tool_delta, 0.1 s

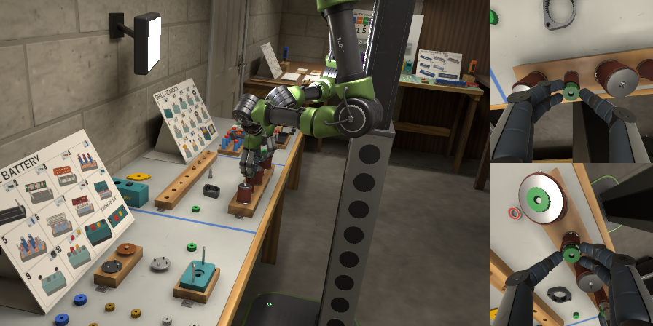R 100 544 1483, 1 100 0, 81 -1 -59, 23, tips 0 -21 145, 12 20 146, -12 19 146. L 65 545 1328, 0 100 -1, 44 1 90, 23, tips 0 20 145, 12 -19 146, -12 -20 146. Base. Camera 648, 3 36 93, 100 -8 0

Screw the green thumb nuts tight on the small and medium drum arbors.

R500500498501500429502t500499500i500501500m500502500 L500500498499501429501t500500500i500500500m500500500 B500500500
